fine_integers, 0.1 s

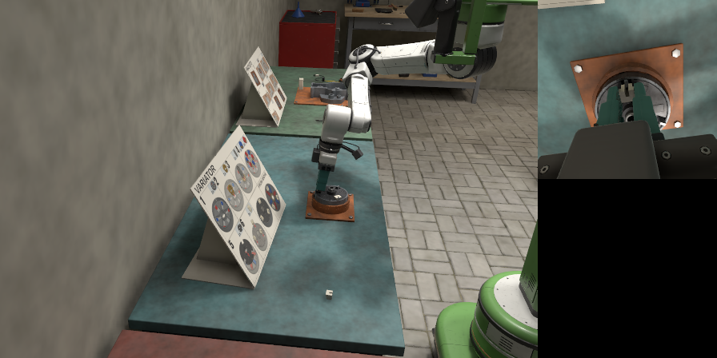R 719 80 80, 14 0 -99, 4 -100 0, 17. Base. Camera 689 1459 799, 13 -88 -46, -99 -15 1
71925,8021,7950,-31333,-674,-2170,1709,0,0,0

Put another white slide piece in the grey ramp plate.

72048,7932,7831,-31352,-351,-2173,9,9,-6,2
